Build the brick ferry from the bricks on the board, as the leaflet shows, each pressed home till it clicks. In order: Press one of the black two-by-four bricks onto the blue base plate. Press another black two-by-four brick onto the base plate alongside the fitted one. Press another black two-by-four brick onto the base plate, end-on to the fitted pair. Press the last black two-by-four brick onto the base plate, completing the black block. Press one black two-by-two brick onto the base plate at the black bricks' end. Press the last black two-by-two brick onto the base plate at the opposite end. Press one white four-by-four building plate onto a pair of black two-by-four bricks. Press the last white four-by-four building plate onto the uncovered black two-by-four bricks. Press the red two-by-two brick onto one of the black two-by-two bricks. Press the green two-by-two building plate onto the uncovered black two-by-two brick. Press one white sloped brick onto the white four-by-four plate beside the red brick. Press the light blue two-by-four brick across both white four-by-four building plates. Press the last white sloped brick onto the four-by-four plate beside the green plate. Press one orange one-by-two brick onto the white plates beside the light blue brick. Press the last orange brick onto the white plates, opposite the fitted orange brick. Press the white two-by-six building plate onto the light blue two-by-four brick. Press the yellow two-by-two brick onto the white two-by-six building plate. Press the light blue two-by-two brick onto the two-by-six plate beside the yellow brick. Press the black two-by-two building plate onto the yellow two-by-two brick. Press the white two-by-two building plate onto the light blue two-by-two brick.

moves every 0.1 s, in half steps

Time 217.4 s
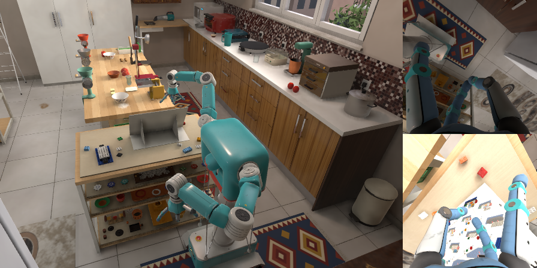C534 R457743712500600501537501407016t500485623i590500614m500514623r403500608e522682674 L485753448500600500516500401000t500506622i587500616m500495622r414500616e546711406

hold
hold
hold
L503502498
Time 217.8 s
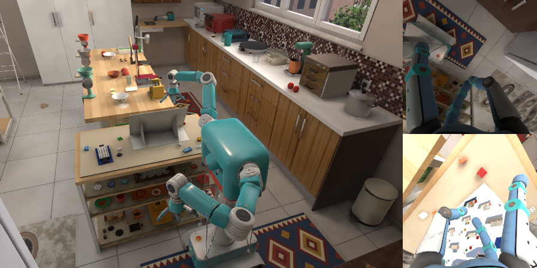C534 R457743712500600501537501407016t500485623i590500614m500514623r403500608e522682674 L485753448500600500516500401000t500506622i587500616m500495622r414500616e546711406

hold
R503504498 B500500500
R506514499500498500500 L502500496
R511532503500496500500 L503500498
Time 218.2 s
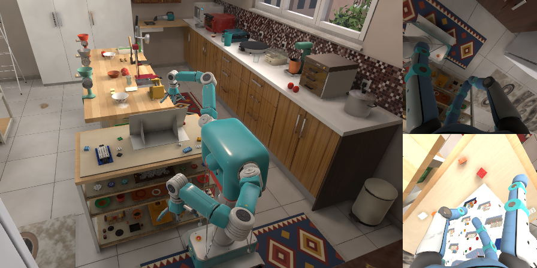C534 R458744712500600501537500407016t500485623i590500614m500514623r403500608e522682675 L485753448500600500516500401000t500506622i587500616m500495622r414500616e546711406

R518554508500496500500
R523570512500496500500
R527574514501494502500
R530576515501494502500
